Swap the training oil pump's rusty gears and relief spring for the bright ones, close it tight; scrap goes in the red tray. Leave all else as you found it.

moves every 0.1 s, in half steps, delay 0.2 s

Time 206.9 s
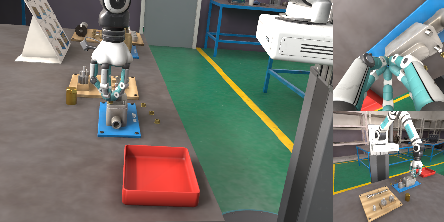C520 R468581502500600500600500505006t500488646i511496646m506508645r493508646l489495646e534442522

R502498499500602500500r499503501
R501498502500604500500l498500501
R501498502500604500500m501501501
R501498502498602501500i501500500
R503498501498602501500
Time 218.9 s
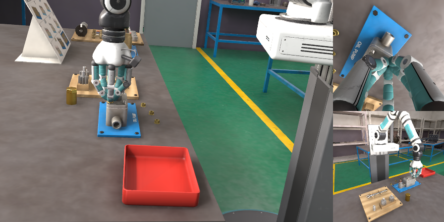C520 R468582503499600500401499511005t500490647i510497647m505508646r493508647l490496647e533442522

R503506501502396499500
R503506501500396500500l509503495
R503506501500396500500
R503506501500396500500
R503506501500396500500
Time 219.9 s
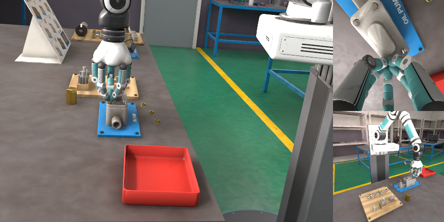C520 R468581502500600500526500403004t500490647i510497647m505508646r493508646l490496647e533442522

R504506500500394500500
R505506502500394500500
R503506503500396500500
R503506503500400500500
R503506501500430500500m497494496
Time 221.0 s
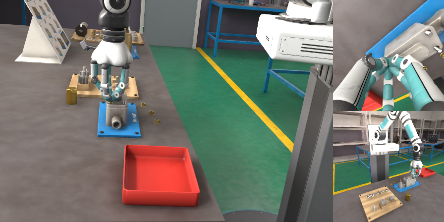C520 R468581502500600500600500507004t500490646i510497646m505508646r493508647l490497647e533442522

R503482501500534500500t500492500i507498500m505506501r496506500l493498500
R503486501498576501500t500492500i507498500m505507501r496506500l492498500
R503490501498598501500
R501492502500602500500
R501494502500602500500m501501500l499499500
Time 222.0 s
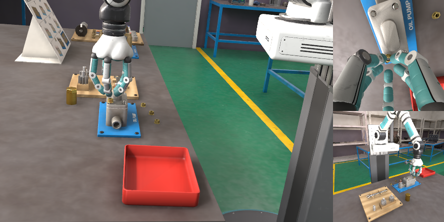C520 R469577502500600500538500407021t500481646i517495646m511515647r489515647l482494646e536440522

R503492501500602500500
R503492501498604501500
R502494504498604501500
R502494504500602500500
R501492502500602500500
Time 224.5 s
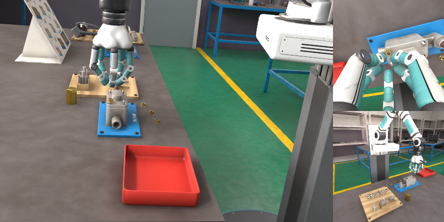C520 R469571503500600500587500550021t500481646i518495646m511515647r489515647l482494646e538436523

R503564501t500505500i496501500m497496500r503496500l504502500
R503558501i496501500m497496500
R501532502t500505500i495501500m497496500r503496500l505502500
R501512502499498503500t500505500i495501500m497496500r503496500l505501500
R503504503499490503500i495502500m501501501r503496500l505501500
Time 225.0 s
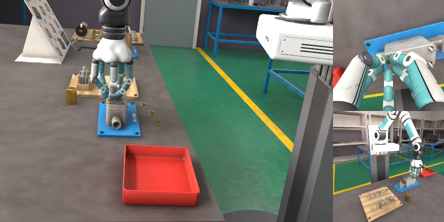C520 R469581502501600500587499550014t500485646i515495647m509512647r491512647l485495647e534442522

R503502501500454500500t500499500i501500500r504495500l505502500
R503504501500416500500t500504498i495502497m498497498r504496497l505502497
R503504503500396500500t500507496i490503494m495492495r506492494l508503494
R502502504500392500500
R501502502500394500500i491502495l507504495
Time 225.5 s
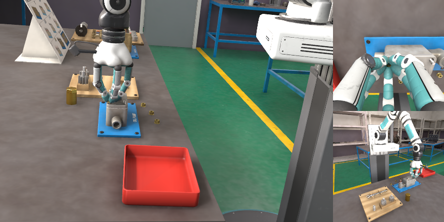C520 R469582502500600500572500569009t500487647i513496648m507511647r492510649l489496648e533442522

R503502501500394500500i492502496m497493497r507494495
R503502501500392500500
R503504501500392500500
R503504501500394500500m498494497r506494495l507503496
R503504501500394500500
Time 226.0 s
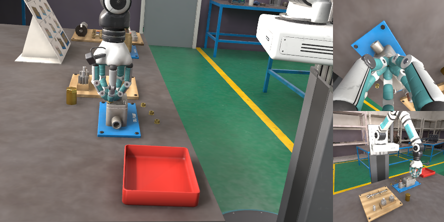C520 R468581503499600500472500596005t500489646i510497646m504508645r492509647l489496646e533442522

R503504501500394500500
R503504501500394500500
R501504502500392500500
R501504502502392499500
R503504501502394499500
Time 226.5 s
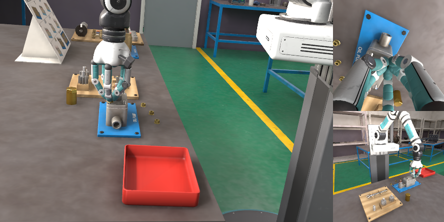C520 R468581502499600500404499529005t500489646i510497646m504508645r492509647l489496646e533442522

R503504501500394500500
R503504501499392498500
R503504501500392500500m497495497
R503504501500394500500
R503504501500394500500
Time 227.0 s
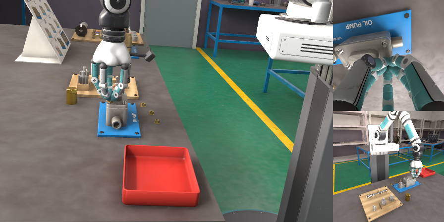C520 R468581502499600500417500444004t500489646i510497646m505508645r492508646l489496646e533442522

R503504501500392500500
R503504501500392500500
R503504501500394500500
R503504501500394500500
R503504501500396500500
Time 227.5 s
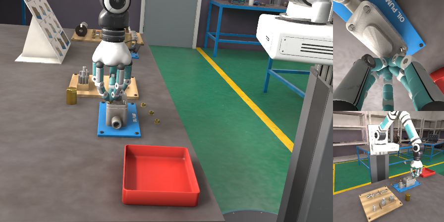C520 R468581502500600500513500401004t500489646i510497646m505508645r492508646l490496646e533442522

R503504501500428500500
R504504500500470500500
hold
hold
R503492501t500503499i496501498m498497499r504496498l504502498
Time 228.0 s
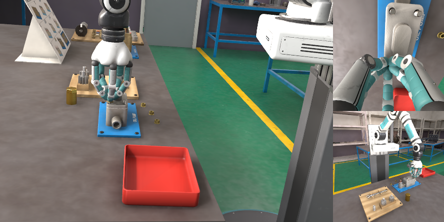C520 R468581502500600500574500433004t500489646i510497646m505508645r492508646l490496646e533442522

R503482501500506500500t500501500i499500500m500499500r501499500l501500500
R503484501500542500500t500497500i503499500m502503500r499502500l497499500
R503490501500582500500t500495500i504499500m504504500r498504499l496499500
R501496502500600500500
R501498502501602502500m503503501
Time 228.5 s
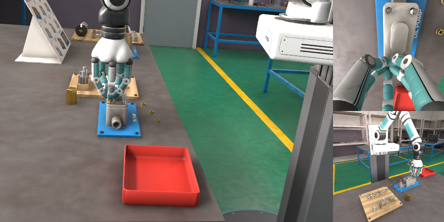C520 R469579502500600500565500424007t500488647i512496647m506509646r492510647l488496647e534441522

R501498502501602502500
R501498502498602501500
R501498502498602501500
R503498503500602500500
R503498501500602500500
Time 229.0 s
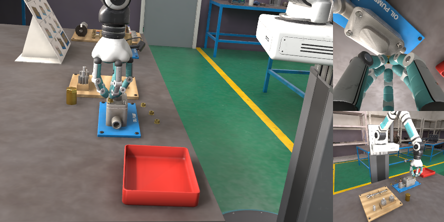C520 R468579502500600500476500403015t500484647i515496647m509513646r490513646l485495646e535441522

R501498502500602500500
R501498502500602500500
R503498503498602501500
R503498503498602501500
R501498502500602500500
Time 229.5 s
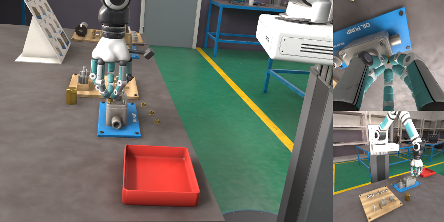C520 R468579502500600500406500465016t500484647i515496647m509513646r490513646l485495646e534441522

R501500502500602500500
R503500501500602500500
R503498503500602500500
R503498501498602501500
R503498501498602501500
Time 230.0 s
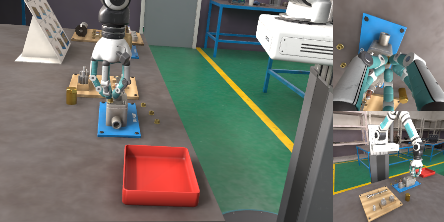C520 R468579503500600500418500557016t500484647i515496647m509513646r490513646l485495646e534441522

R503498501500602500500
R503498501500594500500
R503498501500558500500
R503498503500520500500
hold
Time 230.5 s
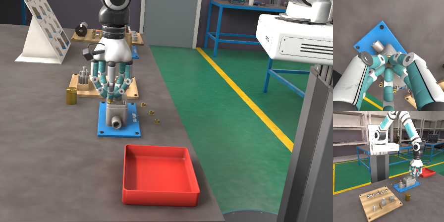C520 R469579502500600500498500600016t500484647i515496647m509513646r490513646l485495646e534441522

R501498502
Rt500502500i498500500m499499500r501499500l501500500
R503508501t500505500i495501500m497496500r503497500l504501500
R503516501
R501512502500498500500t500505500i495502500m497496500r503496500l504501500
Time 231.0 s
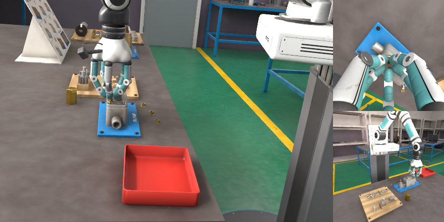C520 R469579503500600500506500600015t500485647i514496647m509512646r491513646l486495646e534441522

R503504501500490500500t500501500i499500500m497496500r503496500l505501500
R503502503500454500500t500503498i495501497m498496498r502497498l504501498
R503504503500414500500t500506496i491503494m495492494r505494495l508503495
R503504501500396500500
R503502501500394500500i492502496m497493495
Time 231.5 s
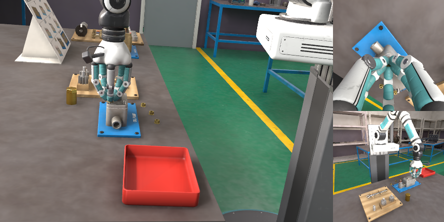C520 R468581503500600500483500598007t500488647i511497647m506510647r493509647l489496647e533442522

R503502503500394500500
R503504503500392500500m497494496
R503504503500392500500t500499500i499500500m501500500r500501500l501500500
R503504501500392500500t500504498i493502496m497494497r504495497l507502496
R503504501500394500500
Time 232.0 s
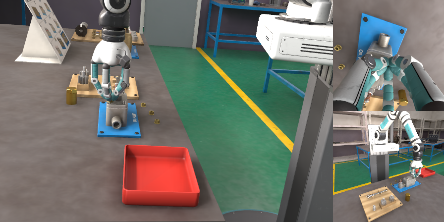C520 R468581502500600500408500539005t500490646i510497646m506509646r493509645l490496646e533442522

R503502503502394499500l507503496
R503504503502392499500
R503504501500392500500
R503504501500392500500
R503504501500394500500
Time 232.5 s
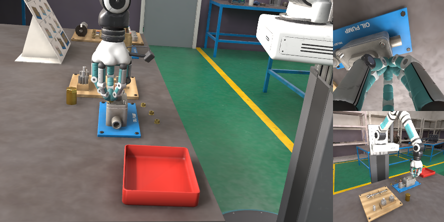C520 R468581502500600500417500444005t500489646i510497646m505509646r493508646l490496646e533442522

R503504501500394500500
R503504501500392500500
R503504501500392500500
R503504501500394500500
R503504501500394500500
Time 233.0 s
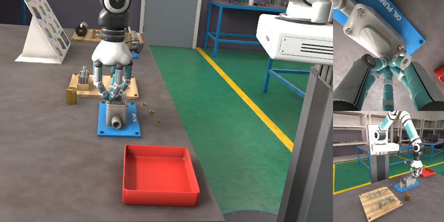C520 R468581502500600500493500400005t500489646i510497646m506509646r493508645l490496646e533442522

R503504501500392500500
R503504501500392500500
R503504501500392500500
R503504501500394500500
R503504501498396501500
